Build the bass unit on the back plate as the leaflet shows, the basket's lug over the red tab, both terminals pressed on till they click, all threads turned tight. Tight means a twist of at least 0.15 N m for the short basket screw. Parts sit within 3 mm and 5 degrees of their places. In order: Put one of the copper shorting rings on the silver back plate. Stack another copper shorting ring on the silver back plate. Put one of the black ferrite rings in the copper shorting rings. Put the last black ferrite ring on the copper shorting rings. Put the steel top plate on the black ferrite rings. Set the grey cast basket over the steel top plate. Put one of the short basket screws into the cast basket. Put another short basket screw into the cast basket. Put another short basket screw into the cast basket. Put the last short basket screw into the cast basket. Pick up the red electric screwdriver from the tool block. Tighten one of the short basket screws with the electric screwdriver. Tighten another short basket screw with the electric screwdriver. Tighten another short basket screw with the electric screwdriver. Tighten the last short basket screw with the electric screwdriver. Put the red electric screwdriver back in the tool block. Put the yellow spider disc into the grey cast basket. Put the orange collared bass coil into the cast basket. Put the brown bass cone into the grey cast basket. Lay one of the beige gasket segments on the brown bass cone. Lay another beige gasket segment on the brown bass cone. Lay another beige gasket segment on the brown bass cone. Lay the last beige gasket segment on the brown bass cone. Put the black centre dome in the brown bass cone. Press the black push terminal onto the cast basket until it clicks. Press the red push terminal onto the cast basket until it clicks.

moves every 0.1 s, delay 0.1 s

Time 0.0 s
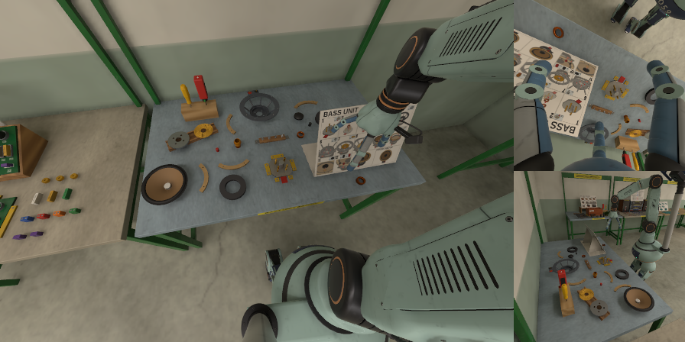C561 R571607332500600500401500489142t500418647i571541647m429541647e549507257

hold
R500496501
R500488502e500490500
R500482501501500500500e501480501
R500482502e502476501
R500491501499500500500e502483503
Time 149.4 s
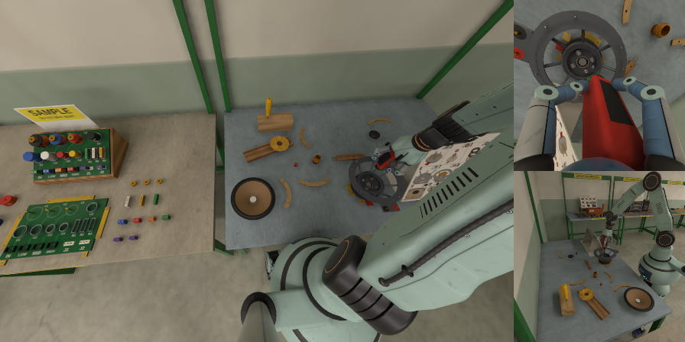C561 R617640338500598517490483598041t500475645i526515646m474515646e574517283

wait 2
R500500500
R499502500
R499503500t500520491
R499504499
R500504499
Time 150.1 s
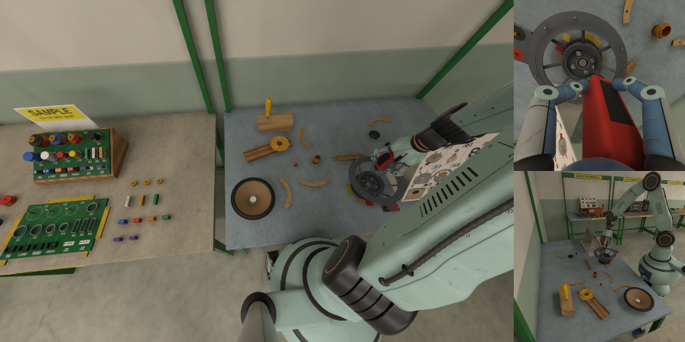C561 R617641338500598518490483598041t500475645i526515646m474515646e575517283

R500503500
R500503500
R500504500
R500504500
R499503500
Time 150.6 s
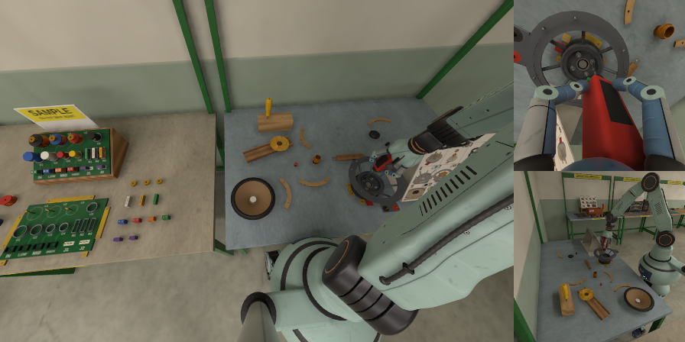C561 R617644338500598517490483598041t500475645i526515646m474515646e576518285

R499504500
R500499500
hold
Ri467486481m533486481
hold
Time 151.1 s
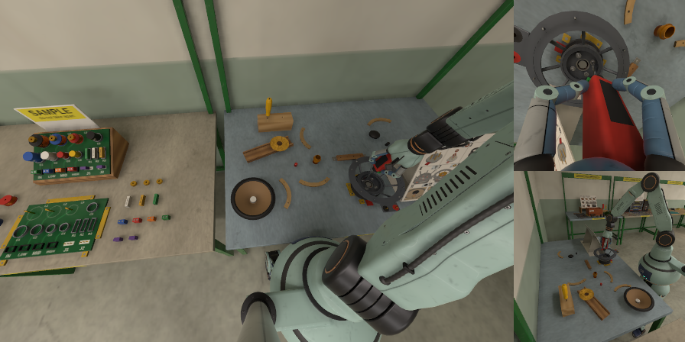C561 R617644338500598517490483598041t500475645i526515646m474515646e576518285

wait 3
R499501500
R499502500
R499503500
R500504500
hold
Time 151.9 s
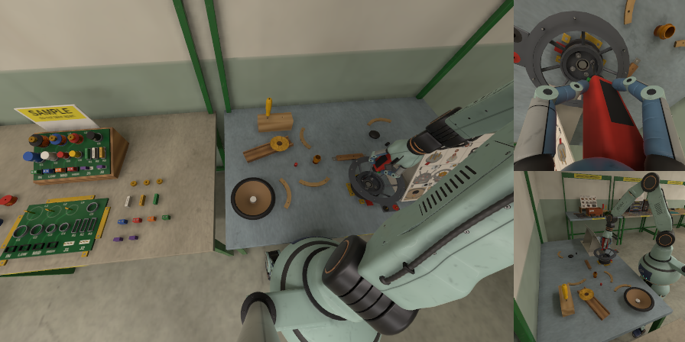C561 R617644338500598518490483598041t500475645i526515646m475515646e576518285

hold
hold
hold
hold
R499504500
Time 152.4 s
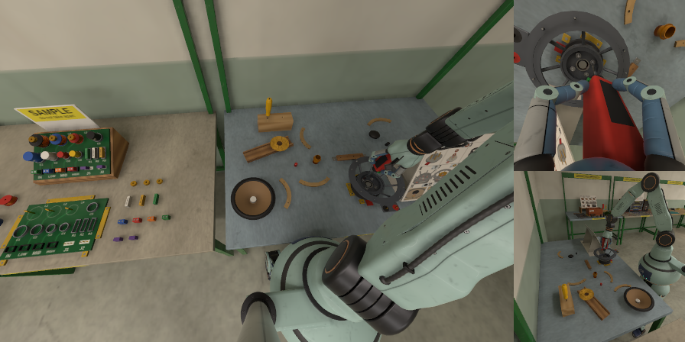C561 R617644338500598518490483598041t500475645i526515646m475515646e576518285

hold
Rt500519492
R500504500500501501500
hold
hold
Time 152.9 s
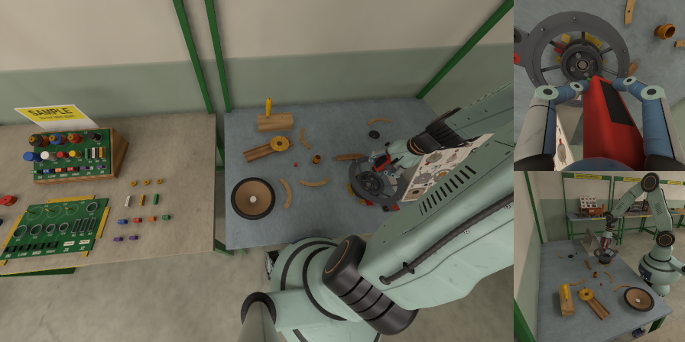C561 R617644338500598518491482598041t500475645i526515646m475515646e576518285

hold
hold
hold
R499504500
hold
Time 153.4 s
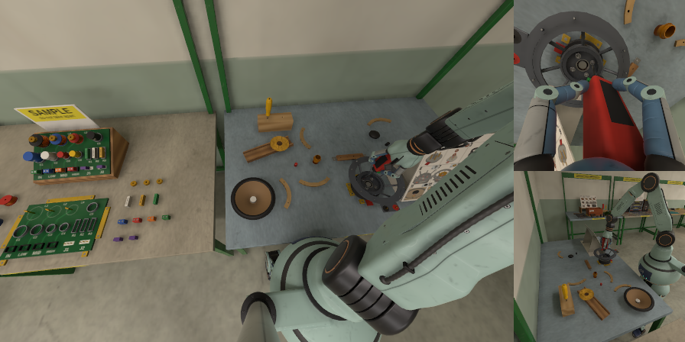C561 R617644338500598518491482598041t500475645i526515646m475515646e576518285

hold
R500504500
Rt500518492i466486480
hold
hold
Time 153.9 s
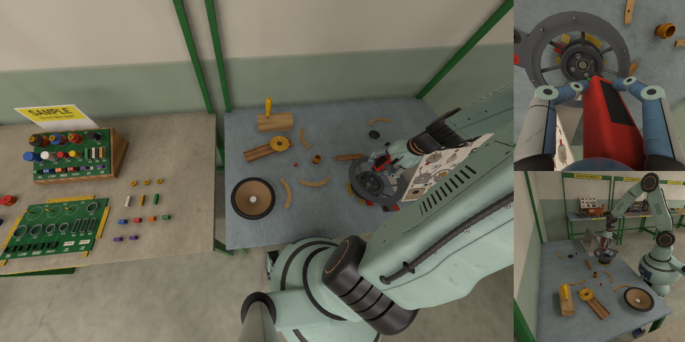C561 R617644338500598518491482598041t500475645i526515646m475515646e576518285

R499504500i467487482
R499504500499501500500
hold
hold
R500504500
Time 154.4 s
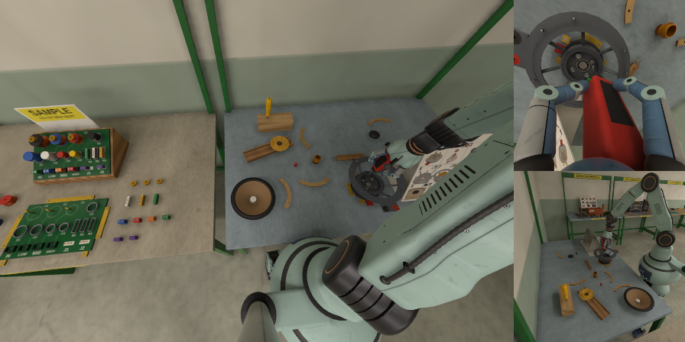C561 R617644338500599517492483598041t500475645i526516646m474515646e576518285

hold
hold
hold
R499504500
hold
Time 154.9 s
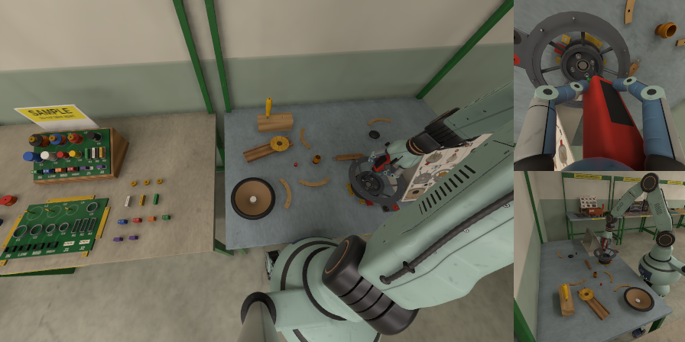C561 R617644338500599517492483598041t500475645i526516646m475515646e576518285

Rt500518493i466486481
R500504500
hold
hold
hold
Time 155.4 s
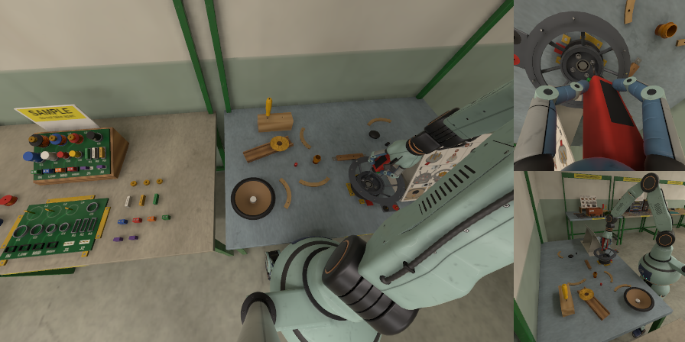C561 R617645338500599517492483598041t500475645i526516646m474515646e576518286

hold
hold
hold
Rt500517493i466488482m533484481
hold
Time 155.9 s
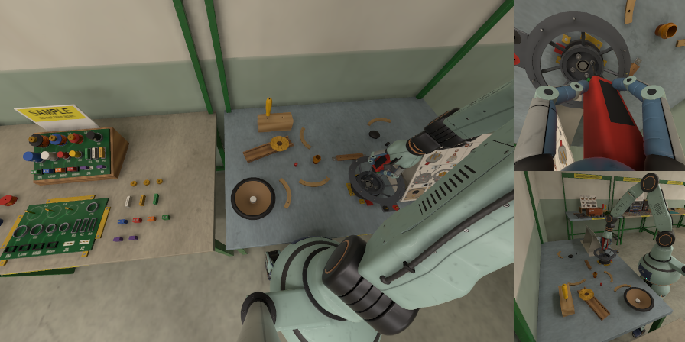C561 R617645338500599517491483598041t500475645i527515646m476517645e576518286

R499503500
hold
R499502500i463490481m531481481
R500499500500500500500
Ri459495481m526476481
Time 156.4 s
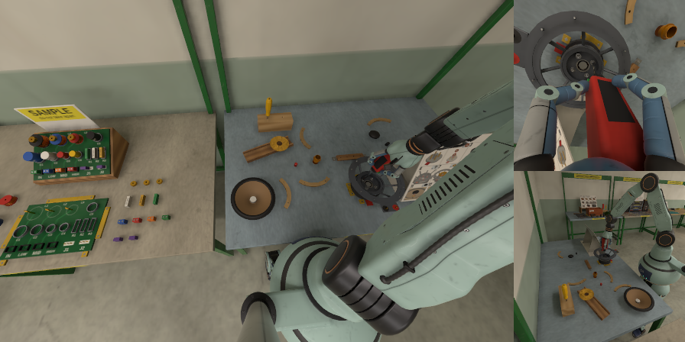C561 R617645338499599517490484598041t500476645i531510645m481521645e576519285

Ri458498480m524474481
Rt501516493i457499480m524473481
hold
R500499500500501500500t501516493i456501480m524472480
R500499500500495500500
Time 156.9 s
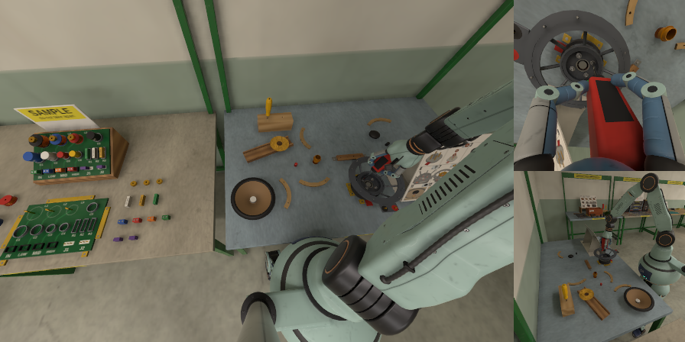C561 R617645338499599516488484598041t500476645i531510645m480520645e577519286

R500499500501491500500t501516493i456501479m524471480
R501499500501490500500
R501499500500489500500
R501499500500488500500t501517493i459498480m527475480
R501499500501487500500
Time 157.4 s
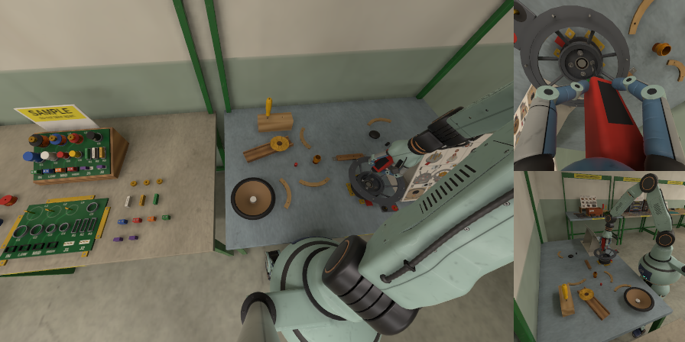C561 R617645338496599516467484593040t500475645i526515645m474515646e578519286

R501498500501487500500t501517493i462494480m530479481
R501498500500489500500
R501498500500494500500t501517493i466491481m533483482
R500497500
R500496499t501516493i468489481m535485482
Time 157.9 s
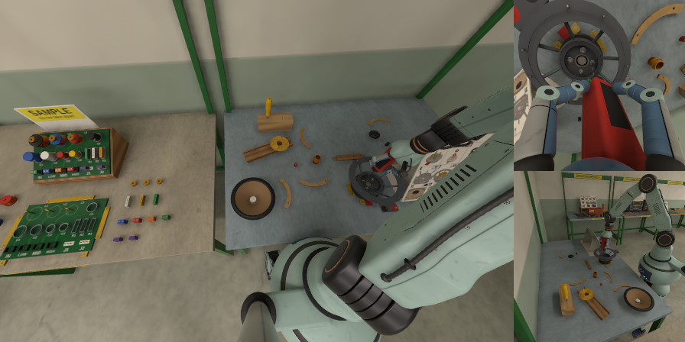C561 R617644338493599515450483585040t500476645i521518645m470511646e579520286

R500495499
R500496499500500500500t501516493i469488481m536486481
R500496500
R500497500500499500500i469487481m536487481
hold
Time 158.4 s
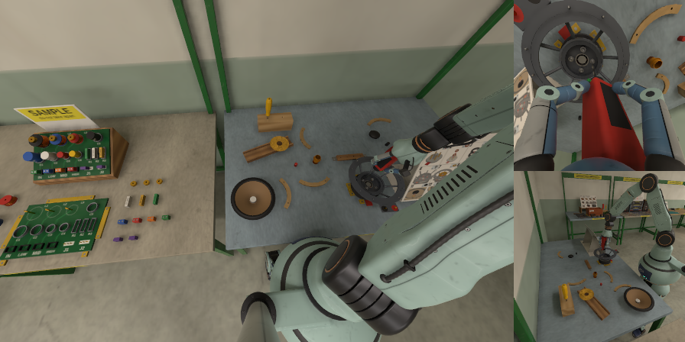C561 R617642338493599515450483585040t500476645i521518645m470512646e578519285

hold
Ri469486481m536487481
hold
R500500500m537488481
hold
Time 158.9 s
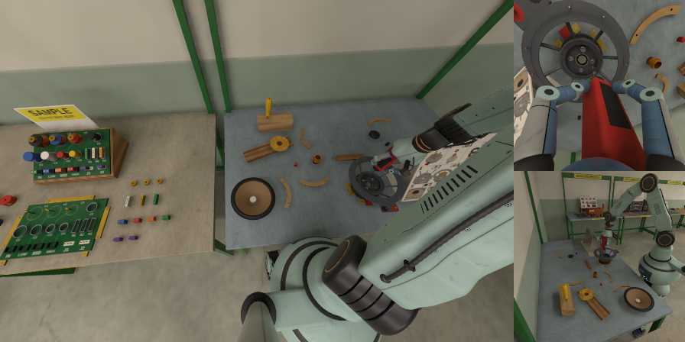C561 R617643338493599515450483585040t500476645i522517645m471513646e578519285

hold
R500496497500503500500
R500492494500508500500t500515494i469486481m537489481
R501492488500515500500
R501494482500522500500
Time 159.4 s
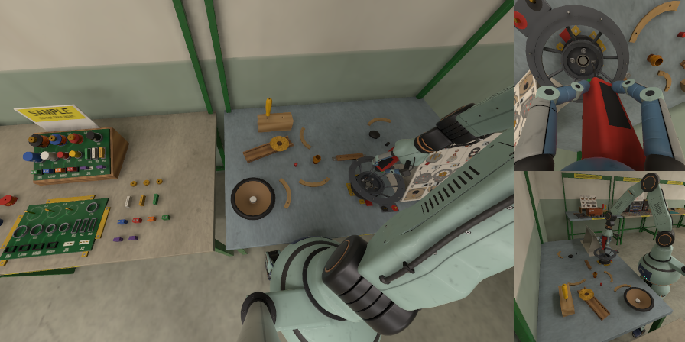C561 R617641335495599516461483590040t500476646i523516645m471514646e576517283

R501497480500523500500
R501500482500520500500
R501503488500514500500
R500504495500508500500
R500503498i469486481m537489481
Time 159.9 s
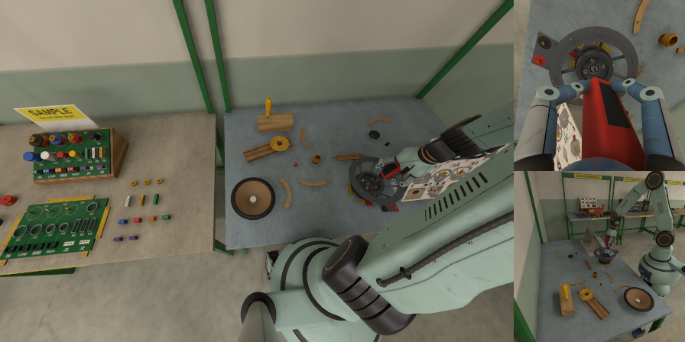C561 R618641327500598517490483598040t500476646i523516645m472514646e574515279

hold
hold
Rm538488480
hold
R498500500500500499500
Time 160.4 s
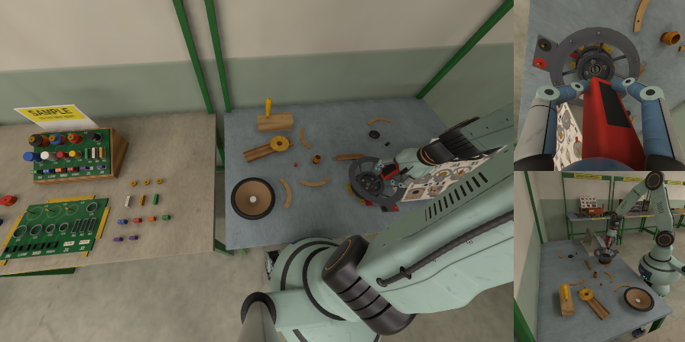C561 R618642327500599517491483598040t500476646i524515645m473515646e574515279

R497502499500500498500m536489481
R498503499500500498500
R499504499
R499505500t499515494i467487481m537488480
R500504500
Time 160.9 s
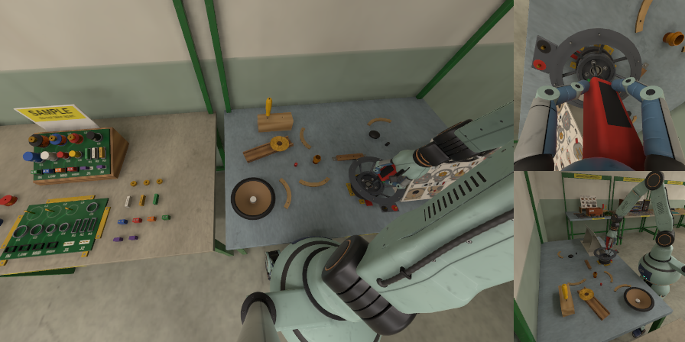C561 R617643327502598517491483598040t500476646i524515645m473516646e574515279

R500499500
Rt499514494i468488482m536488481
hold
Rt499514494i467488481m536488480
hold
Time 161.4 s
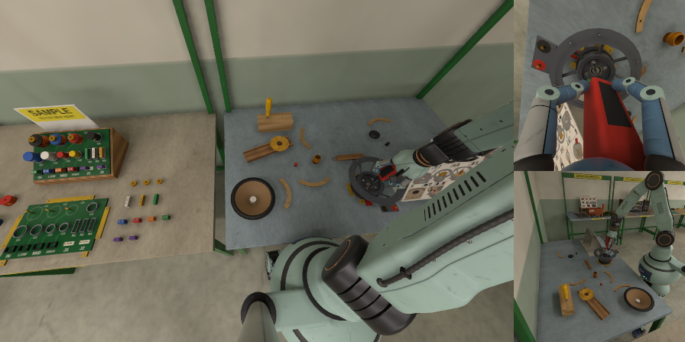C561 R617643327502599517491483598040t500476646i525515645m473516646e574515279

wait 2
R500501500
R500502500
R500503500
hold
R500503500
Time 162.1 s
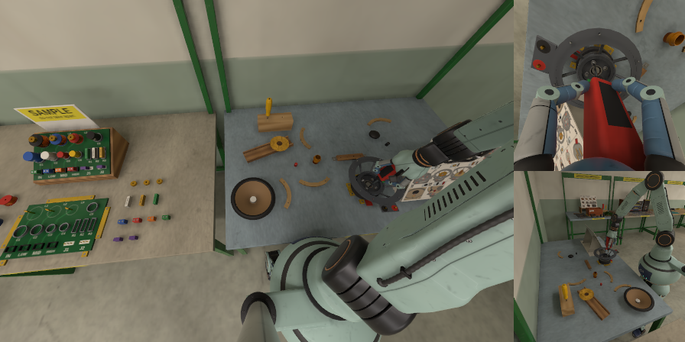C561 R617644327502598517491483598040t500476646i525515645m474516645e574515280

R500504500t499513494i467489482m535487481
hold
R500503500500501500500
hold
hold
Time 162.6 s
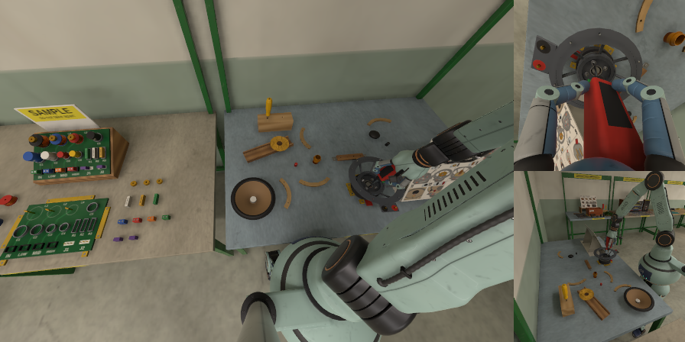C561 R617644327502598517492483598040t500476645i525515645m474517645e574515280

R499504500
hold
hold
hold
hold
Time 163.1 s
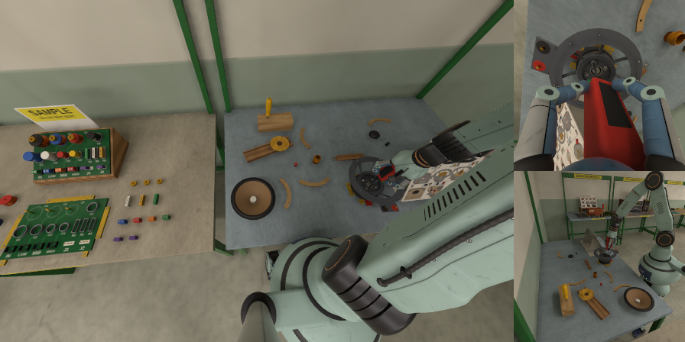C561 R617644327502598517492483598040t500476645i525515645m474517645e574515280

hold
hold
Rt499512495i466490482
R500504500
hold
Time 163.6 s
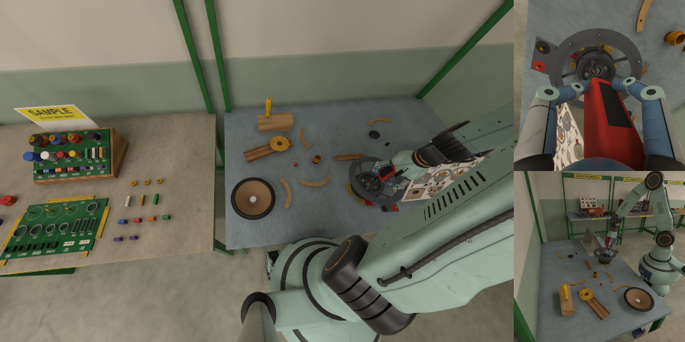C561 R617644327502598517492483598040t500476645i525515645m474517645e574515280

hold
hold
hold
R500503501500501500500
hold
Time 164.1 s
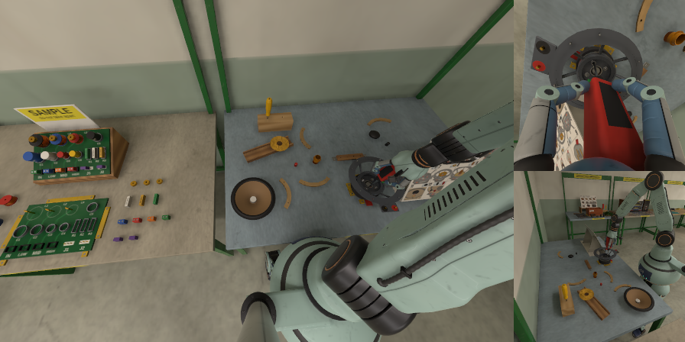C561 R617644327502598517492483598040t500476645i525515645m474516645e575515280

R500504500
hold
hold
hold
hold
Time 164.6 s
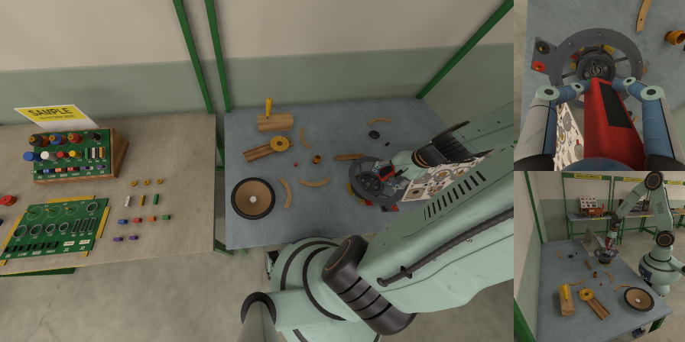C561 R617644327503598517492483598040t500476645i525515645m474516645e575515280

hold
Rt499511496i466491482
hold
hold
R500504500t499511496
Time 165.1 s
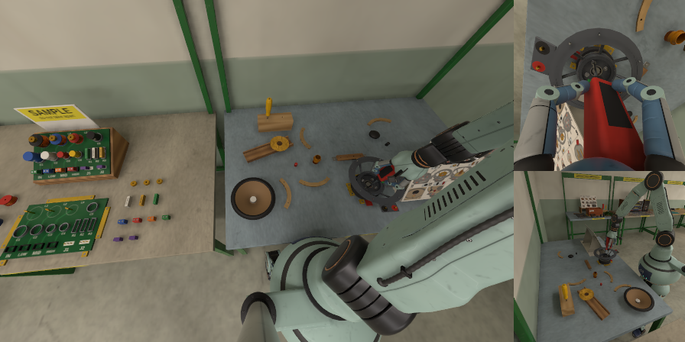C561 R617644327503598517492483598040t500476645i525516645m473516645e575515280

Rt499511496
Rt499511496
Rt499511496
Rt499511496
Rt499511496
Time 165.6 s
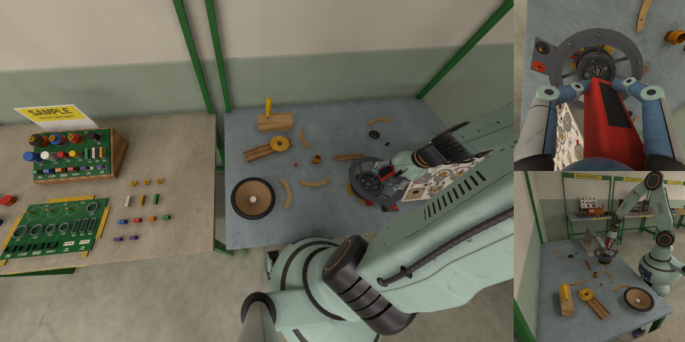C561 R617645327503598517492483598040t500476645i525516645m473516645e575516280

Rt499511496
Rt499511495
Rt499511495
Rt499511496
Rt499511496m535487480
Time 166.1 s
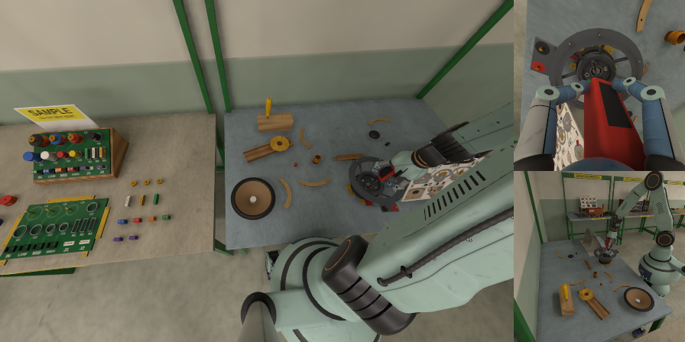C561 R617645327502598517492483598040t500476645i525515645m474517645e575516280

Rt499511496
R500502501500501500500t499511496
Rt499511496m535485480
Rt499511496i464493482m535483479
R499503500t499511496m535481477
